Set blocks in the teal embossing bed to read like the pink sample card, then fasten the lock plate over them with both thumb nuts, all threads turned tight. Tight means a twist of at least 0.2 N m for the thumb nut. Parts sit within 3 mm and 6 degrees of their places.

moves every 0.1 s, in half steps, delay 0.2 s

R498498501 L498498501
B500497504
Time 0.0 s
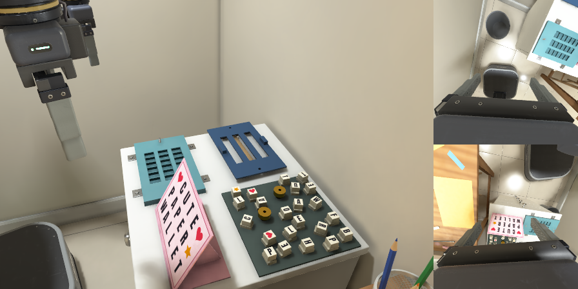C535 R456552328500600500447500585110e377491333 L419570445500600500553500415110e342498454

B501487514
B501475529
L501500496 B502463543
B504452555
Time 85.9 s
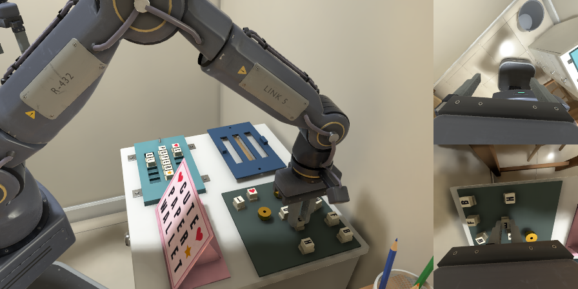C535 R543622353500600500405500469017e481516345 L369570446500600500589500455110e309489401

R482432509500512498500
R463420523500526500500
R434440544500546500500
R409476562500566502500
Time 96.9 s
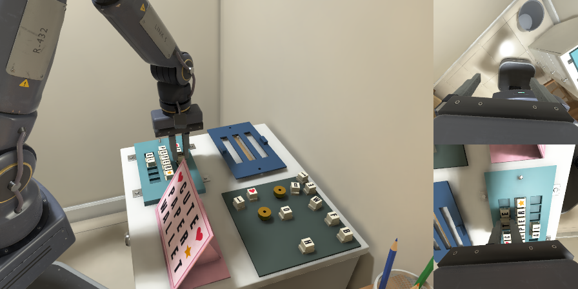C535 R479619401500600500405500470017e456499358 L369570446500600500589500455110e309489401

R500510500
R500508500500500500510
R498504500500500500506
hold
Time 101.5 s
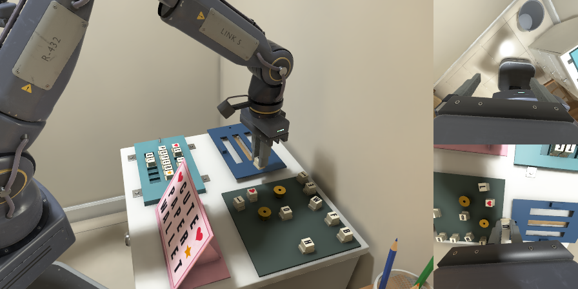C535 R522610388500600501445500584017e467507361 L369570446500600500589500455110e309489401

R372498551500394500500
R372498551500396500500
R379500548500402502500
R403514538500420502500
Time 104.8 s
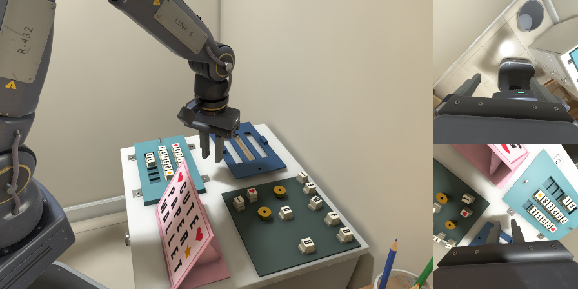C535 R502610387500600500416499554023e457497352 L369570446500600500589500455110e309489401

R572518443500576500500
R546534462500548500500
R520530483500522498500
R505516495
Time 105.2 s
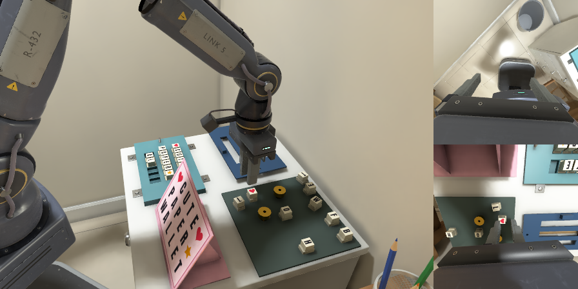C535 R520613374499600501465499594023e463502355 L369570446500600500589500455110e309489401

R498506500
R498502500500500500500
hold
R498498500
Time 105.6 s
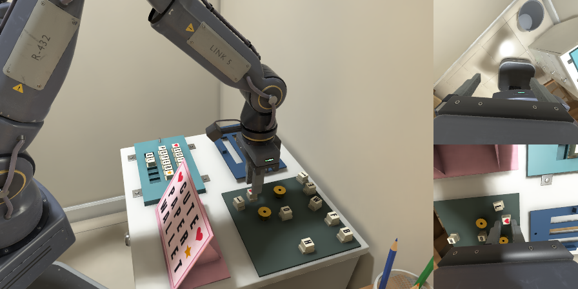C535 R521617372500600501471500596023e466505357 L369570446500600500589500455110e309489401

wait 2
R498510502
R496520501498500500500
R496524499
R498522500500500498490
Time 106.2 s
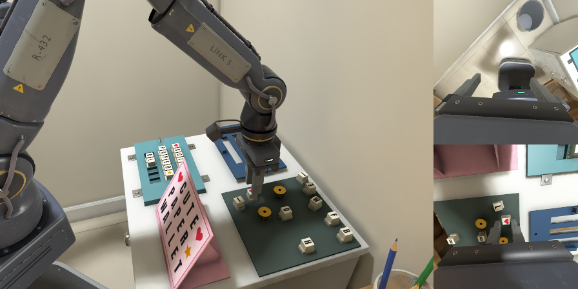C535 R521618373500600501471500596023e467505357 L369570446500600500589500455110e309489401

hold
R498504500500500500500
hold
R498496500
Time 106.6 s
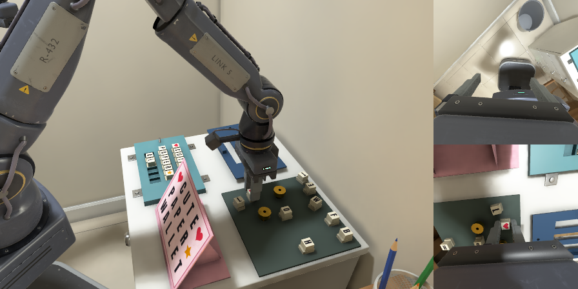C535 R521622373501600500471500596023e468507359 L369570446500600500589500455110e309489401

R498480500
R494462501500504500500
R473444511500530500500
R449440523500558500500
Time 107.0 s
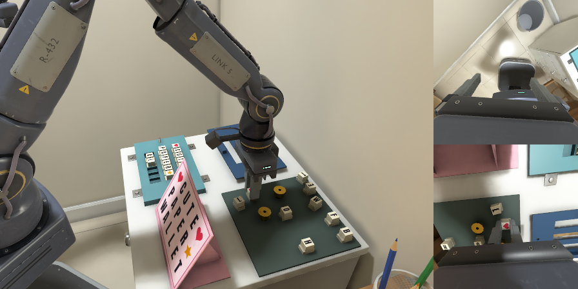C535 R521622373500600500471500596017e468507359 L369570446500600500589500455110e309489401

R426456533500582500500
R413482538500596500500
R408498541498604500500
R407500541500606500500e431484542
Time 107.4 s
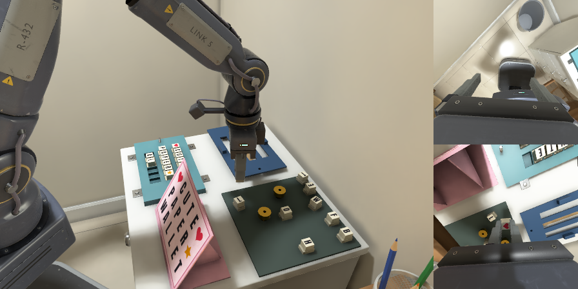C535 R512610377500600500508500600017e457499358 L369570446500600500589500455110e309489401

R407498541500606500500e425488542
R411500540500602500500
R431516531500578500500
R456530518500552500500
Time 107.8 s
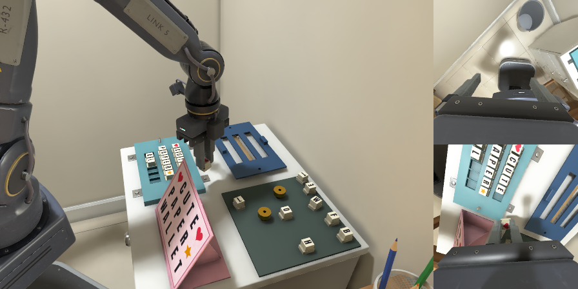C535 R492610386500600500575500567017e443495365 L369570446500600500589500455110e309489401

R480528506500526500500
R493514503
R498506500
hold
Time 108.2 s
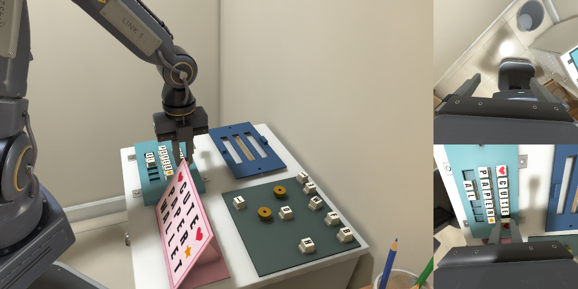C535 R482615391500600499595500530017e435496373 L369570446500600500589500455110e309489400

hold
hold
R500506498
R500514498502500500500
R500518498
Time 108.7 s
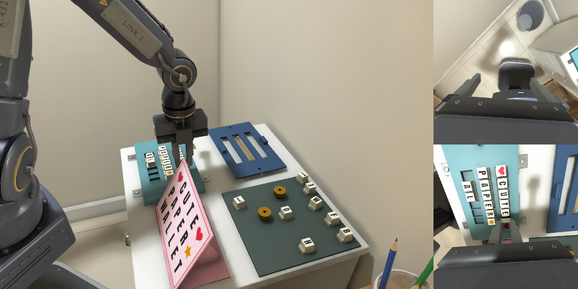C535 R482616391500600499595500530017e436497374 L369570446500600500589500455110e309489400

R500518500
R498516500
R498512500
R500508498
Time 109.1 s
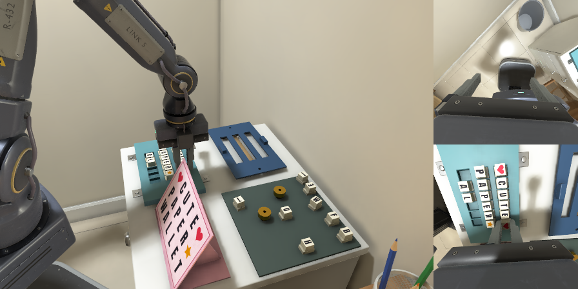C535 R482620391500600500595500530017e438498375 L369570446500600500589500455110e309489400

R500506498500500500510
R500504498500500500506
hold
hold
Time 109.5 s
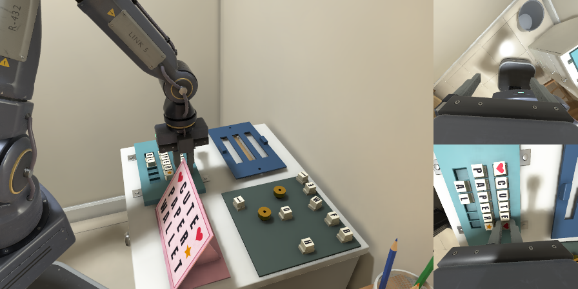C535 R482622391500600500595500530017e439499376 L369570446500600500589500455110e309489400

hold
R498498500
R498496500
R498482500
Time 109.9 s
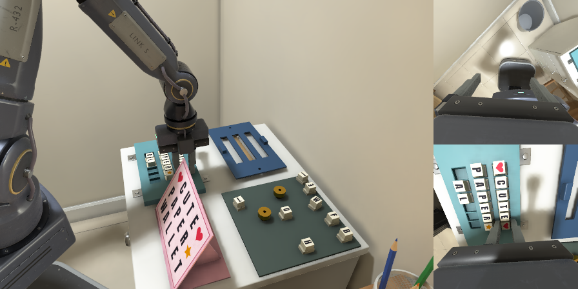C535 R482622391500600500595500530023e440500377 L369570446500600500589500455110e309489400

R503466496500496500500
R515446487500476500500
R529438475500452500500
R546456462500426500500
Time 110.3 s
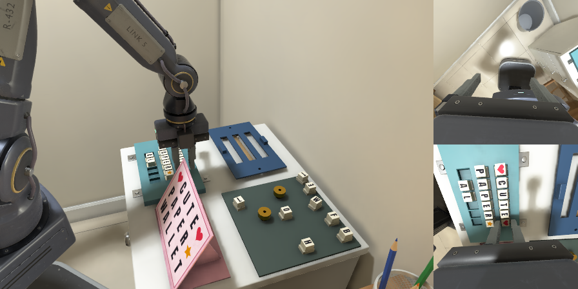C535 R483617391500600500594500533023e438498375 L369570446500600500589500455110e309489400

R558482452500410500500
R561498449500404500500
R560500451500404500500
R560500451500402500500
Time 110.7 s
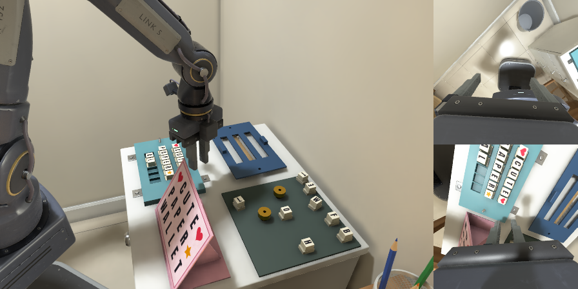C535 R493610383500600500563500578023e443494362 L369570446500600500589500455110e309489400

R560498451500402500500
R559498450500402500500
R556502454500408500500
R539520467500436500500
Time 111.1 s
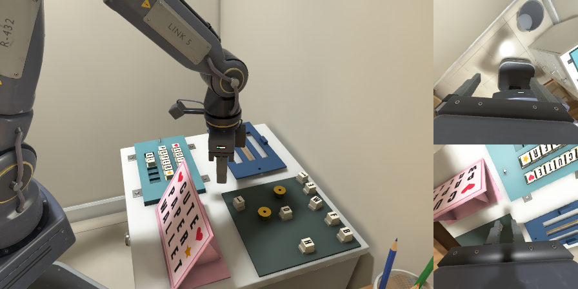C535 R506610372500600500496500600023e453496353 L369570446500600500589500455110e309489400

R522534480500462500500
R507530493500484500500
R500516498
R498506500
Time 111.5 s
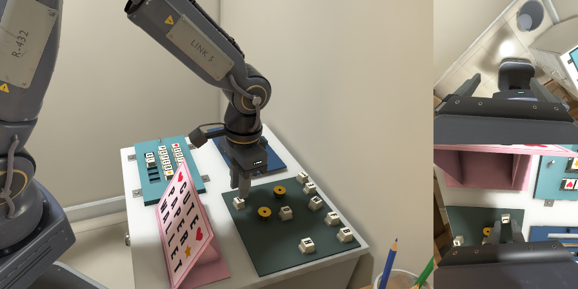C535 R514615366499600500456500590023e461500351 L369570446500600500589500455110e309489400

R498502500500500498500
hold
hold
hold
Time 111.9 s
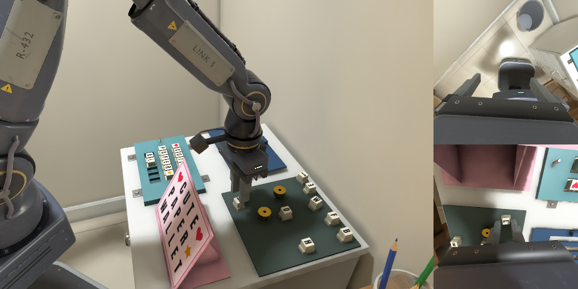C535 R514617366500600500455500590023e463501352 L369570446500600500589500455110e309489400

R498510500
R496520499
R496526499
R498522498500500500490
R498512498
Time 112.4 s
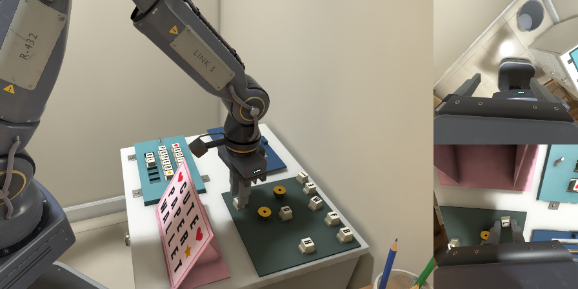C535 R513619366500600500455500590023e464502352 L369570446500600500589500455110e309489400

hold
hold
R498496500
R498482500
R495464503500504500500
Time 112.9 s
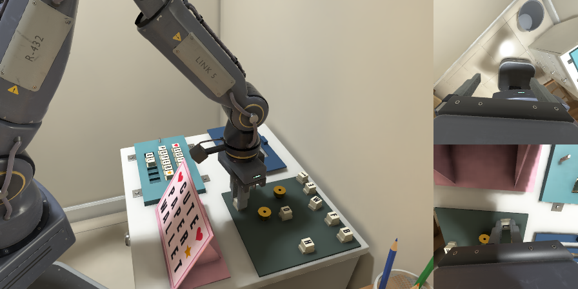C535 R513622366500600500455500590017e465503354 L369570446500600500589500455110e309489400

R480444517500522500500
R459436535500546500500
R432454556500570500500
R416484567500586500500e443478532
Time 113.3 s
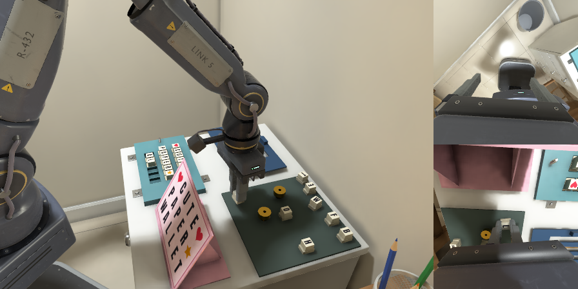C535 R512616368500600500461500592017e461500352 L369570446500600500589500455110e309489400

R406498567500596500500
R398500562500600500500
R394498553500600500500
R391498546500598500500
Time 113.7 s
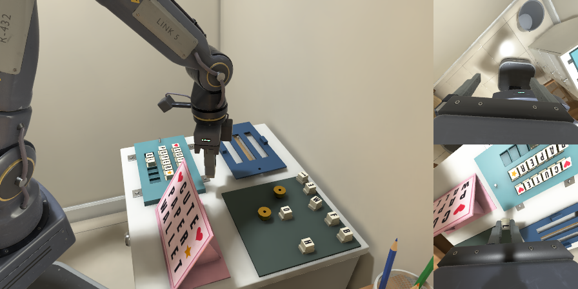C535 R496610381500600500519500598017e448494356 L369570446500600500589500455110e309489401

R388498544500600500500
R397502539500592500500
R426516526500566500500
R457530514500538500500
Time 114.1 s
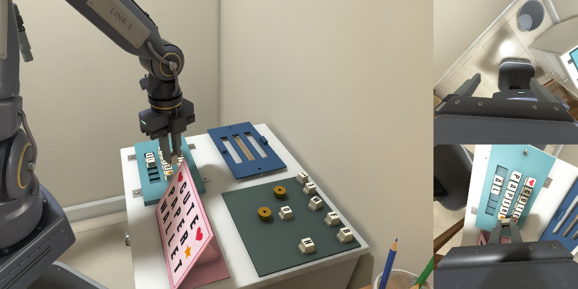C535 R473610391500600500580500560017e432491363 L369570446500600500589500455110e309489401

R483528505502516500500
R494516501
R498506500
R498500500500500500500
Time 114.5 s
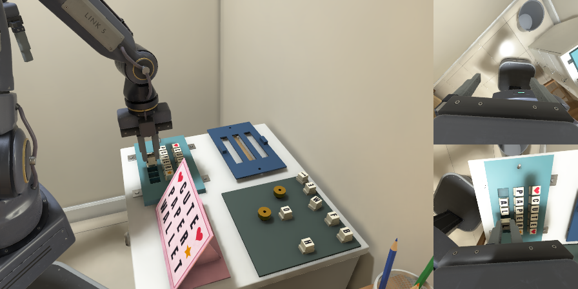C535 R462615395500600500595500530017e423493370 L369570446500600500589500455110e309489401

hold
R500498498
R500500498
R500506498
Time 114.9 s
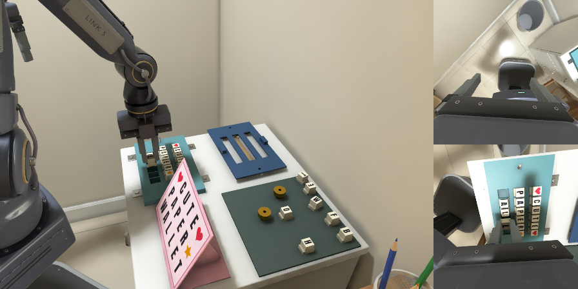C535 R462616396500600500595500530017e424493371 L369570446500600500589500455110e309489400

R500514500
R500518500
R500520498
R498518498
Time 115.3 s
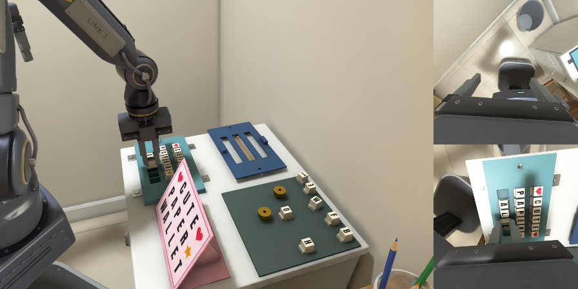C535 R462617396500600500595500530017e425494372 L369570446500600500589500455110e309489400

R498514498
R500510498
R500508498
hold
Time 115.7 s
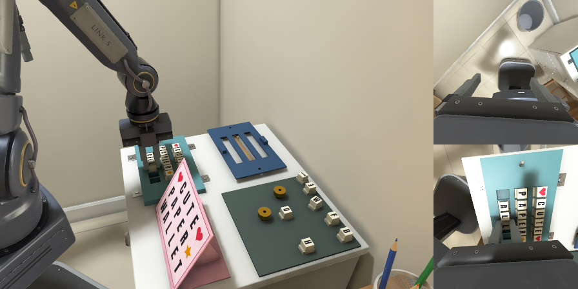C535 R462621396500600500595500530017e427496375 L369570446500600500589500455110e309489400

hold
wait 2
R500500498500500500510
R500500498500500500506
hold
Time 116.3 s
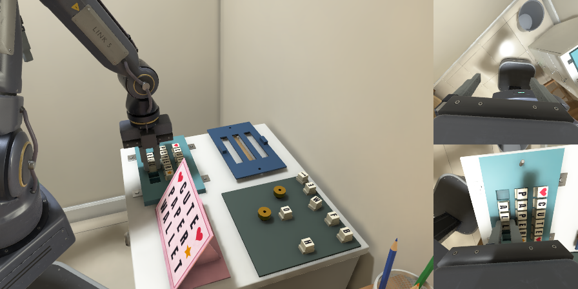C535 R462622396500600500595500530017e428496376 L369570446500600500589500455110e309489400

hold
R498490500
R498472500
R500444500
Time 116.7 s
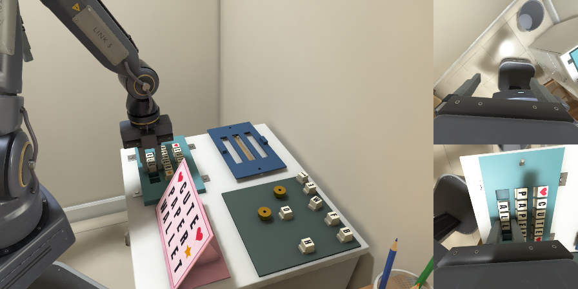C535 R462622396500600500595500530023e428496376 L369570446500600500589500455110e309489400

R500412498
R503388496
R509378496
R535402486
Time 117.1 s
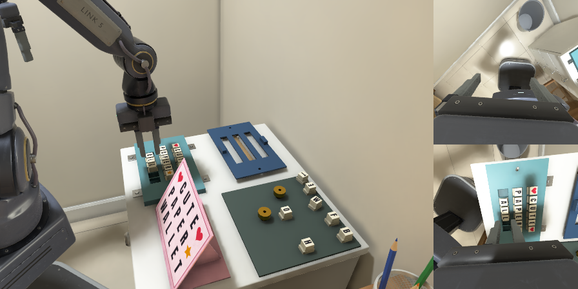C535 R462608396500600500595500530023e422492367 L369570446500600500589500455110e309489400

R575438472
R604470457
R615490451
R616496447
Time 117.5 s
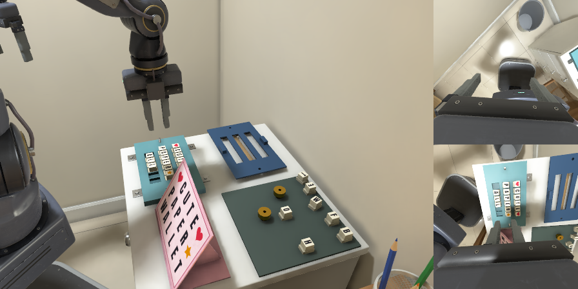C535 R473590392500600501595500530023e420487353 L369570446500600500589500455110e309489401

R612498446
R611498440
R606500437
R605500431
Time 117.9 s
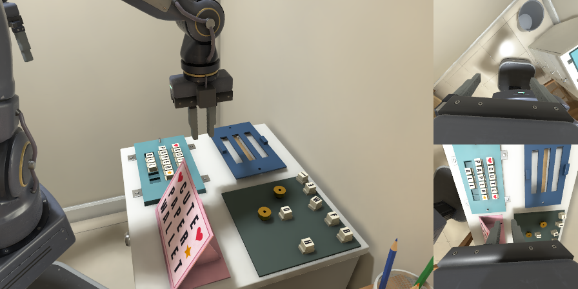C535 R497590381499600500595500530023e434489355 L369570446500600500589500455110e309489400

R603500430
R602498428
R602498426
R590500434
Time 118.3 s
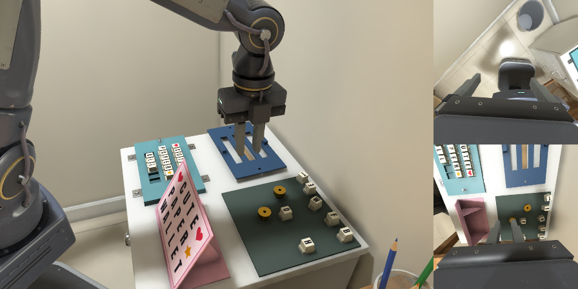C535 R520590367500600500595500530023e448495358 L369570446500600500589500455110e309489400

R571500447
R548498464
R526498481
R510498492
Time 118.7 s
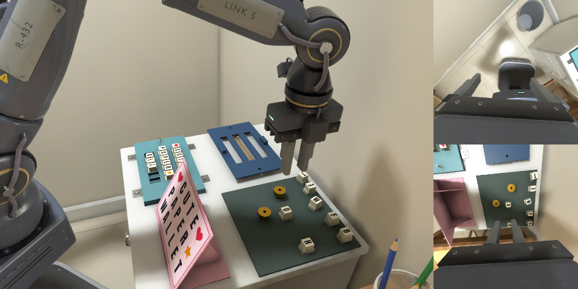C535 R537590354500600500595500530023e463504359 L369570446500600500589500455110e309489400

hold
hold
hold
R507510505500496500500
R517524516500490500500
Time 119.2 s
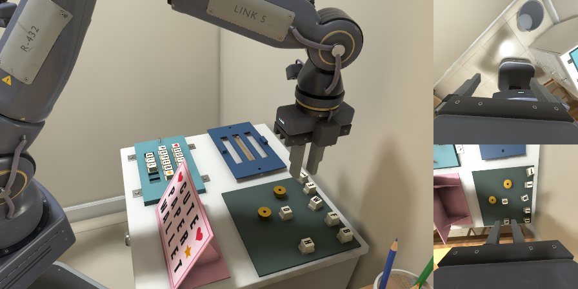C535 R540590353500600500595500530023e466506359 L369570446500600500589500455110e309489400

R533546529496480499500
R545562539491472496500
R554576549489466494500
R554578549491468494500
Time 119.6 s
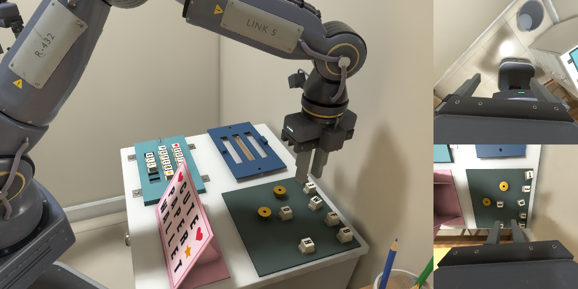C535 R545597357500600498592500540023e470510362 L369570446500600500589500455110e309489400

R537566532491478494500
R517554516491488492500
R505534505492496490500
R500516500491498492500
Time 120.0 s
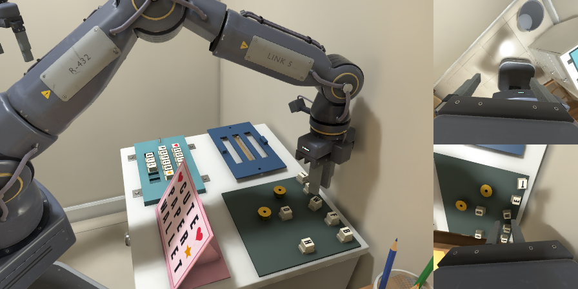C535 R555613365505599491582501557023e479524369 L369570446500600500589500455110e309489400

R498504500495500495500
R498500500
R498500498
R498500498498500500500
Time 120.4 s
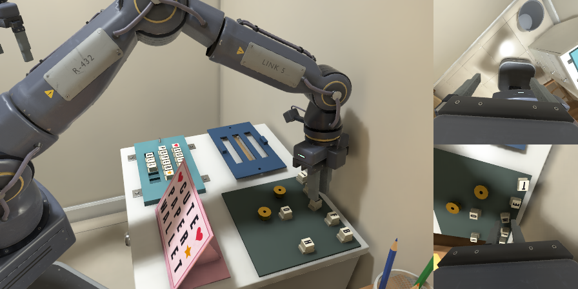C535 R555617366510599486582500558023e478526373 L369570446500600500589500455110e309489400

hold
hold
R498496500
hold
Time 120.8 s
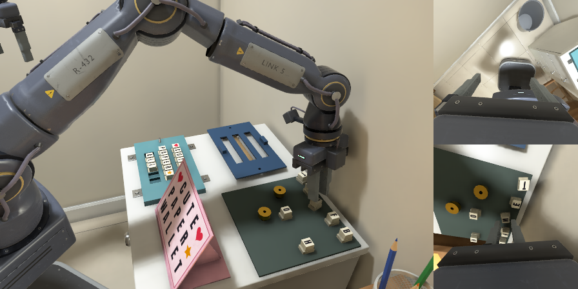C535 R555617366510598485582501558023e478527373 L369570446500600500589500455110e309489400

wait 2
R496510499
R496520499502502498500
R496524499e504514511
R498522500500500500490e504516511
hold
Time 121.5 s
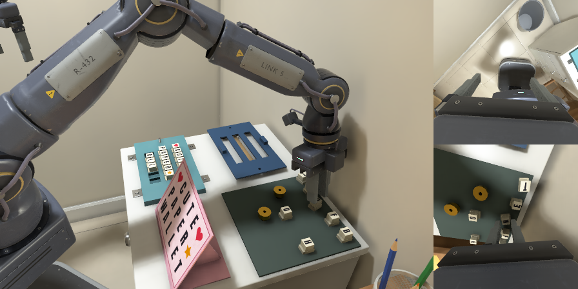C535 R555619366510598486582500557023e478527374 L369570446500600500589500455110e309489400

R498502498
hold
R498498500
hold
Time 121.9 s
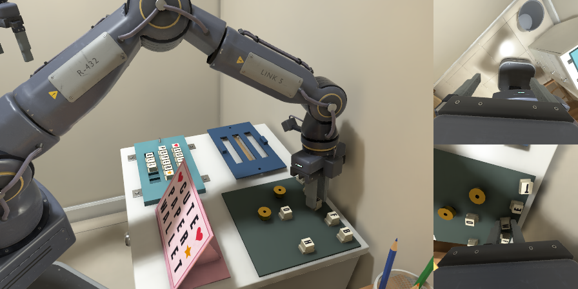C535 R555622366510598486582500557023e479529375 L369570446500600500589500455110e309489400

R498494500
R498480500
R494462501
R469444512500502498500
R438438527500506500500
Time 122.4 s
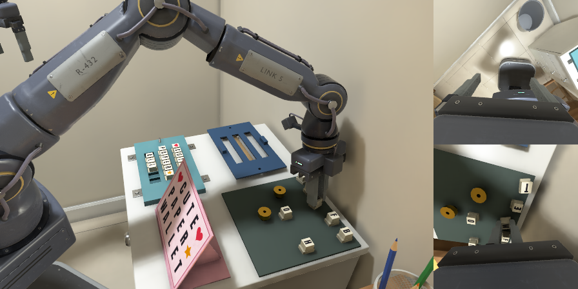C535 R555620366510598486582500557017e479528375 L369570446500600500589500455110e309489400

R408454541500508500500
R391482548500510500500
R384496551500510502500
R382498553500510502500
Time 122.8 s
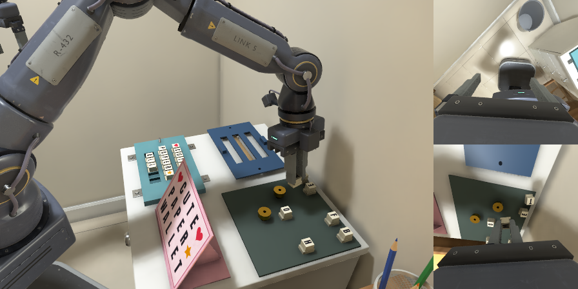C535 R541610373510598486584499554017e468517377 L369570446500600500589500455110e309489400

R382498553498510500500
R382498553498510500500e411472528
R382498551500512502500e414478524
R382500551500512502500
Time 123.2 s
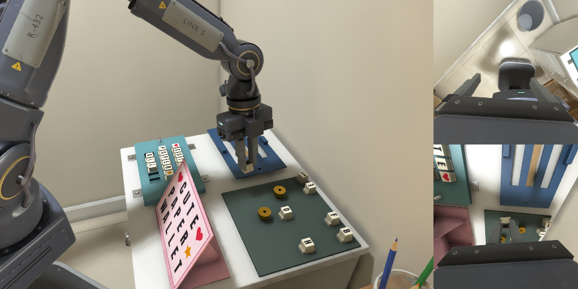C535 R516610384509598485588499548017e450507381 L369570446500600500589500455110e309489401

R382500551500510500500
R384498551500510500500
R384498551500510502500
R384500551500510502500
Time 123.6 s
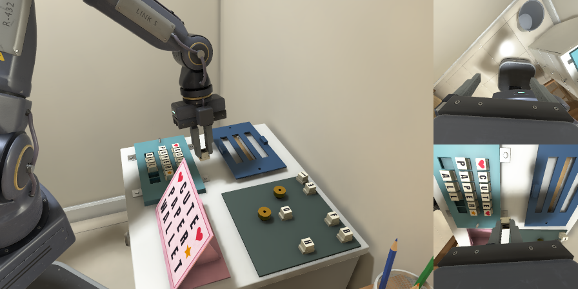C535 R491610395508598484592499540017e431503385 L369570446500600500589500455110e309489401

R384500551500510500500
R391502548500510500500
R416516537502508500500
R449530521502504502500
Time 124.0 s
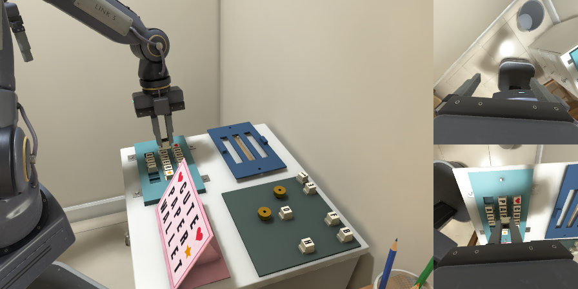C535 R466610406507598483594499533017e413502386 L369570446500600500589500455110e309489401

R478526508
R494516501
R500506498
hold
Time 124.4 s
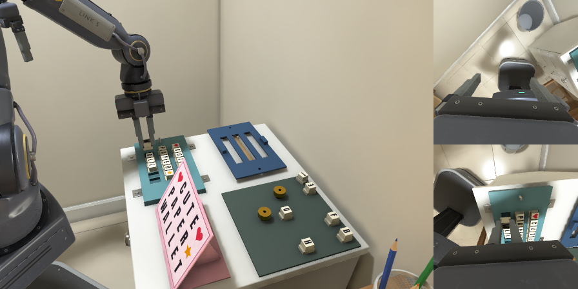C535 R457615410506598483595500530017e405505389 L369570446500600500589500455110e309489401

hold
R500506500
R502514498500502500500
R502518498
R502518498
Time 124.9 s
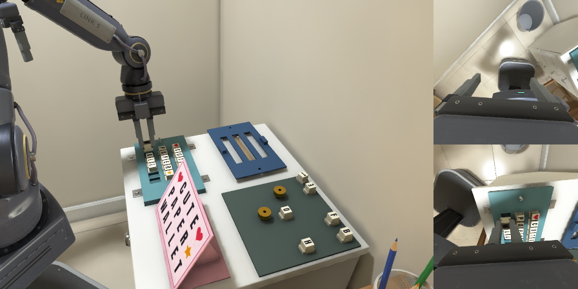C535 R457616410505599484595500531017e405505389 L369570446500600500589500455110e309489401

R500516498
R500514498
R500510498
R500510500500500500510
